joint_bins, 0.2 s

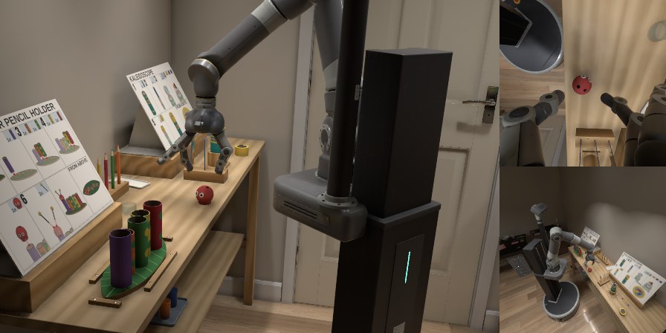R joints 23 17 50 123 -31 55 -16, 451 164 119, -1 1 -100, 77 63 0, 66, tips 0 -45 176, 30 123 159, 0 44 178, -30 122 159. Torso joints 666. Base. Camera -850 1088 612, 73 -62 -29, -63 -77 4

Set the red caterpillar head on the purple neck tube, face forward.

129 138 127 130 118 121 137 111 128 128 128 128 128 128 128 128 128 128 128 128 127 128 128 128
